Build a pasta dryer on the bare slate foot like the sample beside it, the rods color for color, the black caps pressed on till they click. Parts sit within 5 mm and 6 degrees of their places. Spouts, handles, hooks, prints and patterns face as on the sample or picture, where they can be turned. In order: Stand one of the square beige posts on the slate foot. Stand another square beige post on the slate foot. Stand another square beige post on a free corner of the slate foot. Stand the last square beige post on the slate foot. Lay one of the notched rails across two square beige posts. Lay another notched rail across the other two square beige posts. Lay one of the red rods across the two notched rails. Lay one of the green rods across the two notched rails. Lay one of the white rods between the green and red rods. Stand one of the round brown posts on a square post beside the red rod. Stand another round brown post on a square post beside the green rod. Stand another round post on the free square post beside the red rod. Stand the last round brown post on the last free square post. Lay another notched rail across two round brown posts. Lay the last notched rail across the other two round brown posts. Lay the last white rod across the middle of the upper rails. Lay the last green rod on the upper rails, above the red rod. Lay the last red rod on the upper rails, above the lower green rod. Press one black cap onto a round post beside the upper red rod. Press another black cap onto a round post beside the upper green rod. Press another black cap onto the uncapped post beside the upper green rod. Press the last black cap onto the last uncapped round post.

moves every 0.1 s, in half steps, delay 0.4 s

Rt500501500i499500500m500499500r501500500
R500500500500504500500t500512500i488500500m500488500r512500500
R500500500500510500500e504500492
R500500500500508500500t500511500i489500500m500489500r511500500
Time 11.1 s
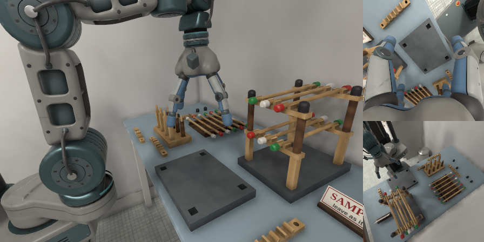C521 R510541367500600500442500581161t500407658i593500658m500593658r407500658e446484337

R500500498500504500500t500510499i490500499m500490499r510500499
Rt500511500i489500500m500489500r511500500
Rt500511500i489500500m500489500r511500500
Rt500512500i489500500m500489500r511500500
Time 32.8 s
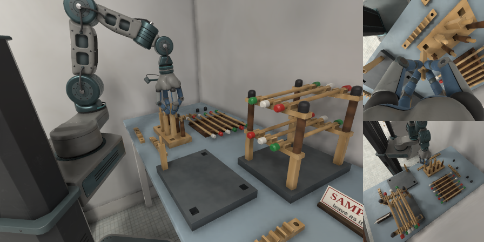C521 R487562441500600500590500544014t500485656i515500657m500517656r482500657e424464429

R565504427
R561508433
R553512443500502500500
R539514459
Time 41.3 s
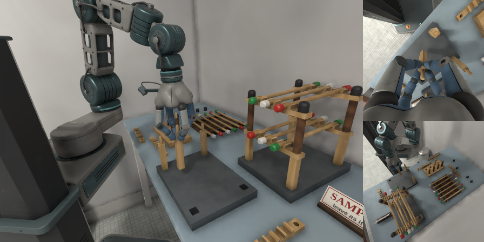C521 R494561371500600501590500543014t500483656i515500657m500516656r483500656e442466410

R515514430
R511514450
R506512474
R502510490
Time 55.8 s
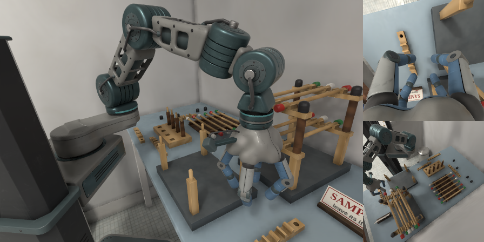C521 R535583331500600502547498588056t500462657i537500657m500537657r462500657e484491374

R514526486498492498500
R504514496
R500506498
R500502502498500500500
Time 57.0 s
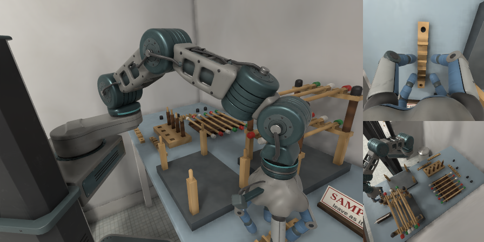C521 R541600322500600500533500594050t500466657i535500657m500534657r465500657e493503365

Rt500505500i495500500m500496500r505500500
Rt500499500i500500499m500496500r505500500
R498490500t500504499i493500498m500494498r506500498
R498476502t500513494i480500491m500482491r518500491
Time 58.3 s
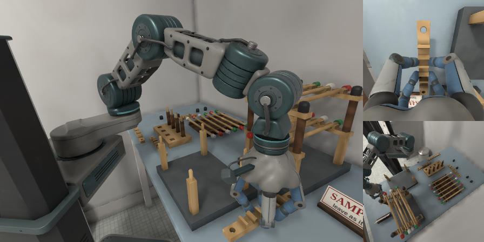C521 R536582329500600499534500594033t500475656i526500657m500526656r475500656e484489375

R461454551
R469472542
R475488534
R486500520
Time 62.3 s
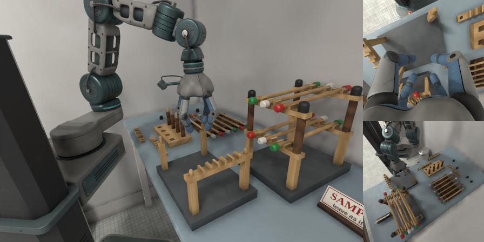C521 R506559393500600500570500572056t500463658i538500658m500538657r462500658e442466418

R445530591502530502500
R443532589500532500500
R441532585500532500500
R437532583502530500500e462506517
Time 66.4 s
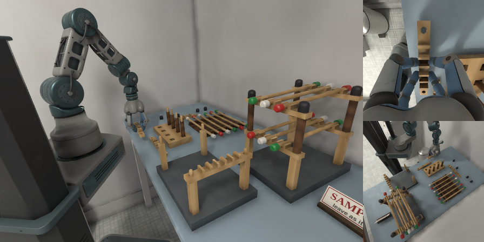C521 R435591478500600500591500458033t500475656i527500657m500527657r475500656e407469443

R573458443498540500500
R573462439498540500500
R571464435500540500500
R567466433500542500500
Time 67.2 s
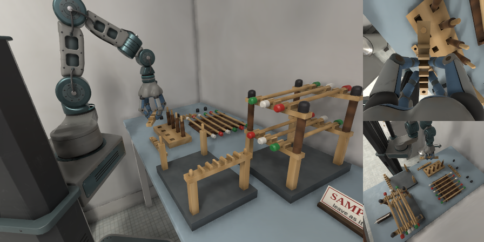C521 R465570454500600501555501416033t500475656i527500657m500527657r475500656e411464430

R555474419498542500500
R551478417498542500500
R547480413498542500500
R543482411500542500500
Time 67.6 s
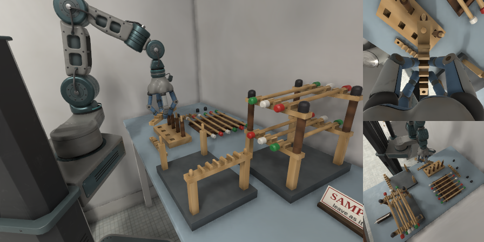C521 R478564438500600501526501403033t500475656i527500657m500527657r475500656e416463428

R539486413500540500500t500520490m501468481
R533494418498536498500
R527500428498530498500
R519510446500524500500
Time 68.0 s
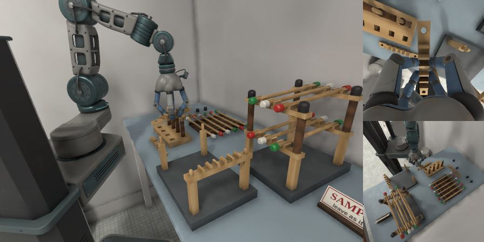C521 R489559419499600501494501400033t500475656i527500657m500527657r475500656e424463425

R513516462500516500500m501468481
R508516480498508500500m501468481
R502512494m501468481
Rm501468481
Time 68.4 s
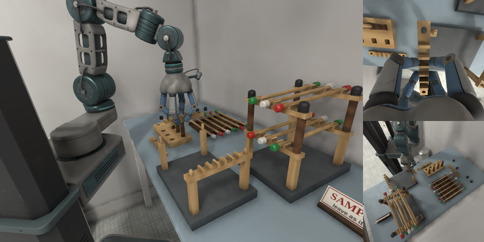C521 R494559403500600501471501404033t500475656i527500657m500527657r475500656e432464422

Rm501468481
Rm501468481
R500500500m501468481
Ri466500480m502468481
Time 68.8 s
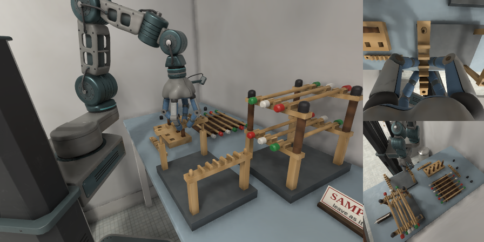C521 R495562401500600500467500405033t500475656i527500657m500527657r475500656e434464420

R498504500500502500500m502468481
R498510500m502468481
R498516500500502500500m502468481
R500520500m502468481
R500526500m502468481
R500530500m502468481
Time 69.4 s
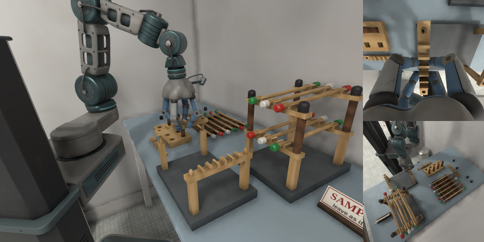C521 R495563401500600500467500406033t500475656i527500657m500527657r475500656e434465420

R500528500m502468481
R500522500m502468481
R500512500m502468481
R500504500m502468481e496506498
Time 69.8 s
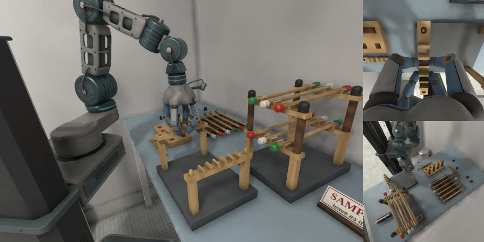C521 R495569401500600500466500406033t500475656i526500657m500527657r475500656e437465420

Rm502468482r530499483
Rm502468482
Rm502468481
Rt500515493i474500487m502475487r524500488
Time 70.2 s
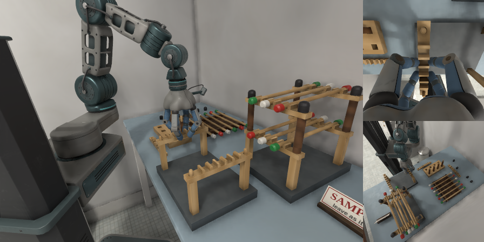C521 R495571401500600500466500406032t500475656i526500657m500527656r475500656e438466419

Rt500505498i491500497m501491497r508500497
Rt500499500i501500500m500501500r499500500
Rt500497500i503500500m500503500r497500500
Rt500495500i505500500m500505500r495500500
Rt500492500i507500500m500507500r492500500
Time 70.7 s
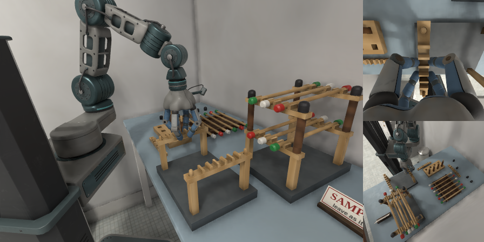C521 R495571401500600500466500406035t500474657i528500657m500528657r474500657e438467419

Rt500492501i507500500m500508500r492500500
Rt500495501i504500500m500504500r495500500
R500496500t500499501i501500500m500501501
R500488500m500499500
R500476500
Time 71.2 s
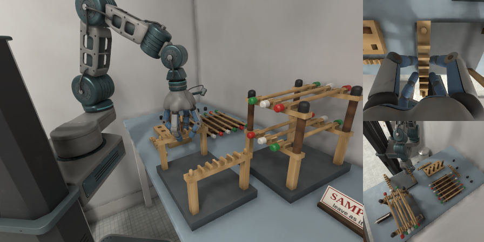C521 R495572401500600500466500406049t500466657i534500658m500534657r467500657e438467419

R500460502m500499500
R504448506500496500500
R508452522500488500500
R515464542500478500500
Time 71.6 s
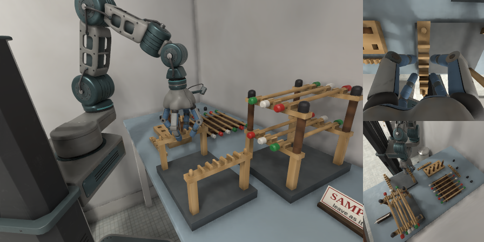C521 R495569401500600500466500406052t500465658i535500657m500536657r465500657e437466419

R523486568500466500500
R531504584500458500500
R533520592500454502500
R533530592502452500500
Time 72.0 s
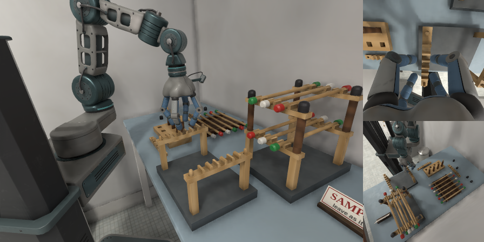C521 R497559406500600500475500403051t500465658i535500657m500535657r465500657e433465422

R533536592502452500500
R531538590502454498500
R531542590502454498500
R531544588500454498500
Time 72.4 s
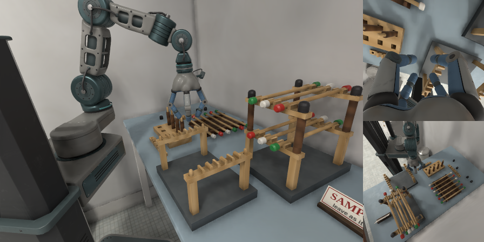C521 R504563425499600500508500400051t500465658i535500657m500535657r465500657e439467426

R533546588500454500500
R533546588502454500500
R531546588502456498500
R531544588502456498500e539548545
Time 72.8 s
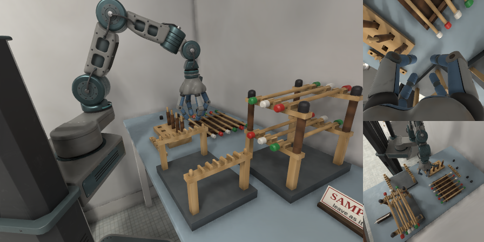C521 R511572444500600499542500409051t500465658i535500657m500535657r465500657e448472433

R531544588502454500500
R531544586502454500500
R531540578502460498500
R527534570502464498500
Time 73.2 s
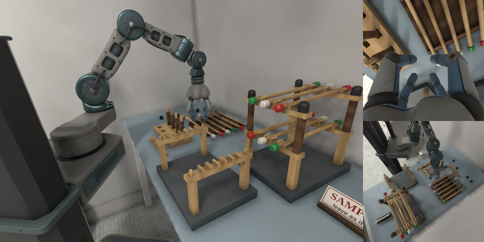C521 R518582464500600500570500429051t500465658i535500657m500535657r465500657e459481442

R519528554500472498500
R515524538500480498500
R510518522502488498500
R504512508
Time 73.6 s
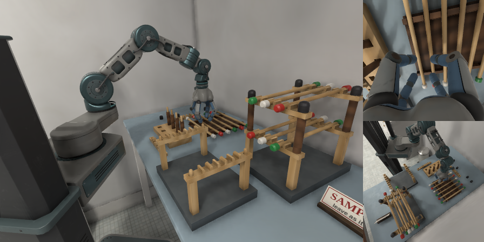C521 R524590481499600500589501454051t500465658i535500657m500535657r465500657e467492452

hold
hold
R500500500
R500500500
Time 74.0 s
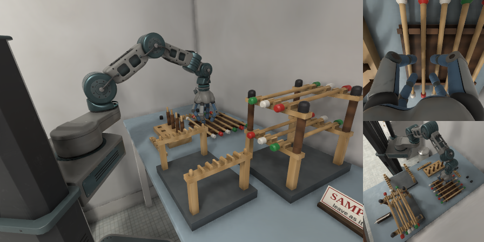C521 R526595487500600500593500463051t500465658i535500657m500535657r465500657e470497455

R500502500t500506500i495500500m500495500r504500501
R500508498
R498518496t500506500i495500500m500495500r504500500
R500524496t500506500i495500500m500495500r505500500
R500526500t500506500i495500500m500495500r506500500
R500518500t500506500i495500500m500495500
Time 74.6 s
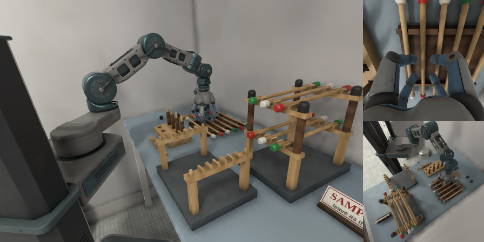C521 R526595487500600500593500463047t500468658i534500658m500533657r466500657e470497455

R500510500t500506500i495500500m500495500r505500500
Rt500506500i495500500m500495500r506500500
R500502500t500506500i495500500m500495500r506500500
Rt500506500i495500500m500495500r506500500
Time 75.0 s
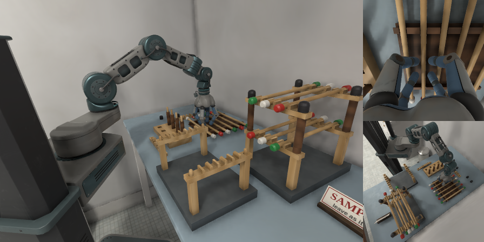C521 R526600487500600500593500463033t500475658i528500657m500527657r472500658e471499455

Rt500501500i495500500m500495500r506500500
Rt500500499i500500499m500500499r506500500
R500502500r506500500
Rt500508497i492500496m500492496r507500496
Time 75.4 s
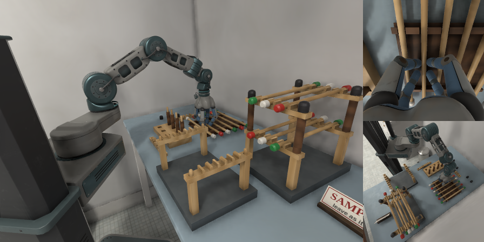C521 R526601486500600500593500463022t500482658i522500658m500522658r478500658e472499455

R500498500t500516493i478500490m500478490r518500489
R500490500t500522488i467500481m500467481r529500480
R500478498t500523487i466500479m500466479r531500479
R500458492
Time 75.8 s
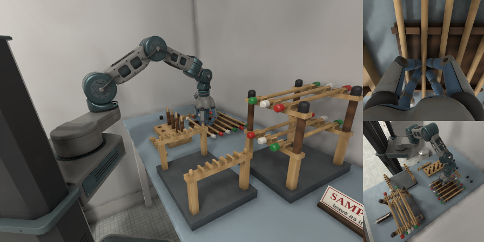C521 R526601486500600500593500463021t500482658i522500657m500522657r483500659e472499455

R498442480t500522487
R497434456r529500480
R495436432
R493442416500498502500
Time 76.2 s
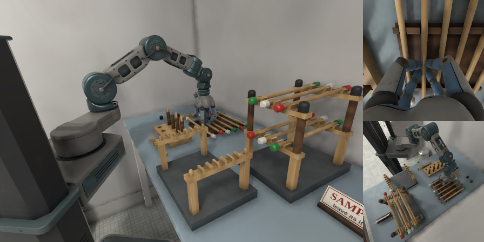C521 R526598486500600500593500463015t500485657i519500657m500519657r485500657e470497454

R491448410
R493454406
R493458404
R493458404
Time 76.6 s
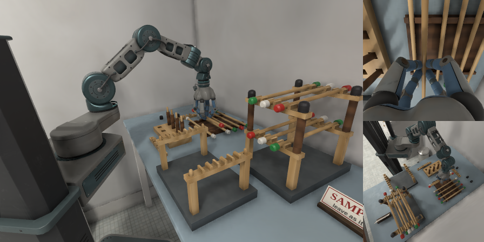C521 R525584475501600500593500463015t500485657i519500657m500519657r485500657e465486446

R491460404
R491462402498498500500
R494464400e477482464
R494464400
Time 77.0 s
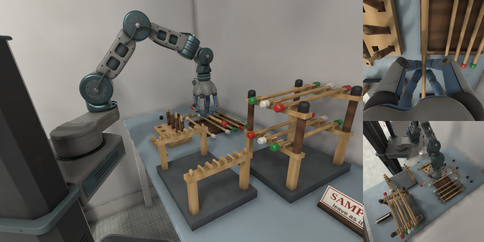C521 R523574455500600501593500464015t500485657i519500657m500519657r485500656e460477436

R491466402
R494468400
R494470400m501468479
R492472400500498502500m501468479
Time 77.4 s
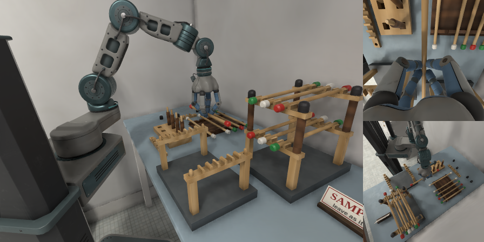C521 R521566433501600501594500465015t500485657i519500657m500519657r485500656e454472427

R494476398m501468479
R494484398m502468479
R494494400498500500500m502468479
R493508412m502468479
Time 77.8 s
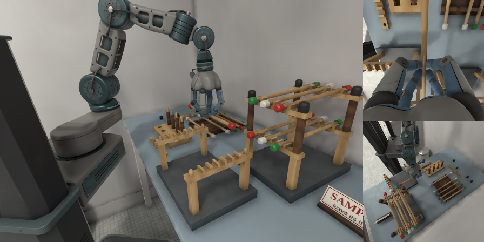C521 R520559411500600501594500465015t500485657i519500657m500519657r485500656e452469419

R495520428m502468479
R497530454m502468479
R498536476m502468479
R498528490m502468479
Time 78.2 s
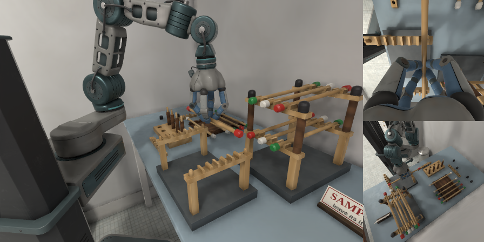C521 R518557390500600500594500466015t500485657i519500657m500519657r485500656e454468412

R500514496m502468479
R500506500t501521487m502468479r530501479
Rt501521487m502468479
Rt501521487m502468479
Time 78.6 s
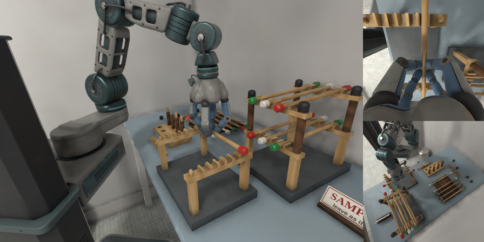C521 R517563381500600500594500466015t500485657i519500657m500519657r485500656e457470409

Rt501521487m502468479
Rt501521487m502468479
R498506500500498500500t501521487m502468479
R498512500m503468479
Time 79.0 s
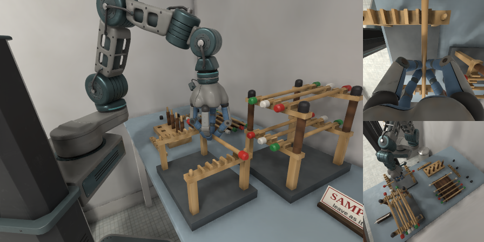C521 R517564380500600500594500466014t500485657i519500657m500519657r485500656e458470409

R500516500i468501479m503468479r529501479
R500518502i467501479m503468479r529501479
R500516502i467501479m503468479r529501479
R500512500t501521488i467501479m503468480r529501480
Rt501521488i467501479m503468480r529501480
R500502500t501521488i467501479m503468479r529501480
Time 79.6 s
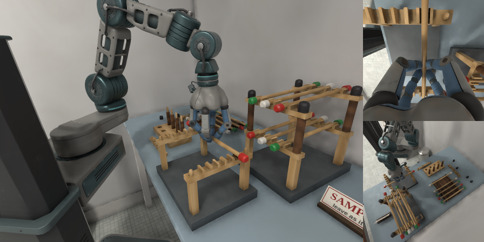C521 R517567380500600500594500467014t500485657i519500657m500519657r485500656e459470408

Rt501521488i467501479m503467479r529501480
Rt501521488i467501479m503468479r529501480
Rt501516491i475501485m502475485r523501485
R500504500t500506497i491500496m501491496r508500496
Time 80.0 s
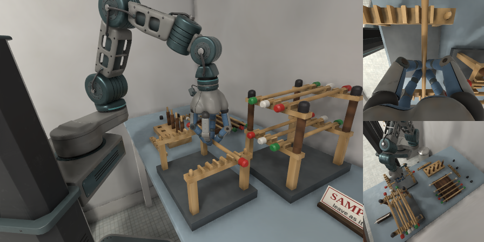C521 R517569381500600500594500467015t500485657i519500657m500519657r484500656e459471408

Rt500499500i501500500m500501500r499500500
Rt500497500i503500500m500503500r497500500
Rt500495500i505500500m500505500r495500500
Rt500486500i512500500m500512500r487500500
Rt500485500i513500500m500513500r486500500
Rt500490500i507500500m500507500r491500500
Rt500498500i499500500m500500501
Ri497500500m500497500
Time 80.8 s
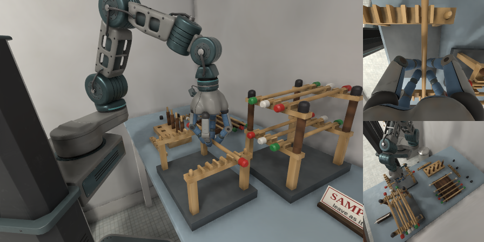C521 R517570381500600500594500467027t500479657i525500657m500525657r479500657e459471408

Ri497500500r501500501
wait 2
R500498500
R500494500
R500486500
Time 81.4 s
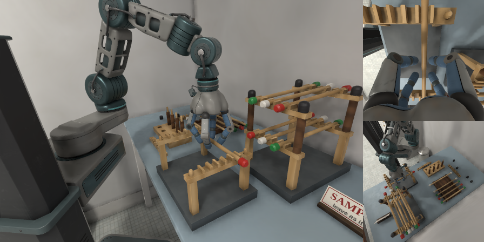C521 R517570381500600500594500467041t500470657i530500657m500530657r470500658e459471408

R500476500
R500462502
R500450508
R506454524
R511464546
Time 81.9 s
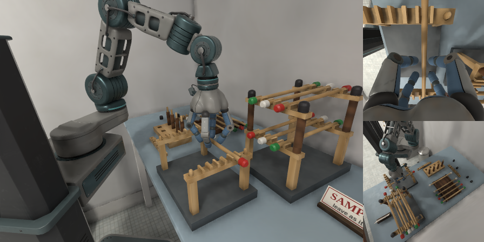C521 R517567381500600500594500467041t500470657i529500657m500530657r471500658e458470408

R519484572
R523500592
R524514600500502500500
R524522600
